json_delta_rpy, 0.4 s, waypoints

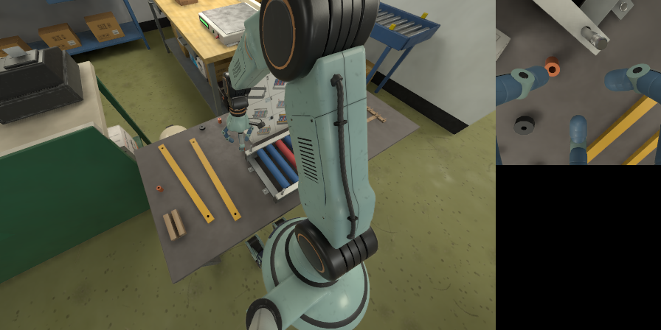R 421 -16 76, -15 9 -98, -18 98 12, 55, tips 0 -39 141, 30 17 137, -29 17 135. Base. Head -31 60. Camera 31 176 645, 43 -26 -87, -51 -86 0

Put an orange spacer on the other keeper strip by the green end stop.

{"arm": {"position": {"x": 10.3, "y": -9.2, "z": 5.7}, "rotation": {"roll": -2.6, "pitch": -3.3, "yaw": -7.9}, "grip": 0.24, "thumb": {"thumb_x": 0.0, "thumb_y": 11.0, "thumb_z": -8.0}, "index": {"index_x": -10.0, "index_y": -6.0, "index_z": -4.0}, "middle": {"middle_x": 8.7, "middle_y": -4.7, "middle_z": -2.2}}, "head": {"pan": 0.1, "tilt": 0.0}}
